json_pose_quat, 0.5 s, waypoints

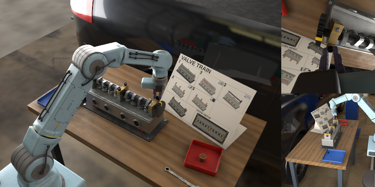R 627 -171 194, 0 0 -100, -47 88 0, 12. Base. Camera -224 -666 1030, 63 44 -64, 57 -82 0
{"arm": {"position": [0.627, -0.171, 0.194], "rotation": [0.000, -0.240, 0.971, 0.000], "gripper": 0.012}, "base": [0.000, 0.000, 0.000]}

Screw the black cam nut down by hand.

{"arm": {"position": [0.622, -0.172, 0.192], "rotation": [0.003, 0.210, 0.978, -0.004], "gripper": 0.000}}
